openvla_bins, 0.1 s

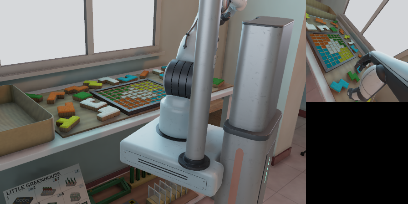R 258 -259 1618, -3 93 37, -92 -17 35, 81, tips 21 16 177, 34 118 178, 9 118 178, -14 57 94, -31 56 84. Base. Camera 570, 4 -93 -37

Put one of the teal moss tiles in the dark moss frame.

128 135 131 128 128 128 151 128 128 128 128 128 128 128 128 128 128 128 128 128 128 128 128 128 128
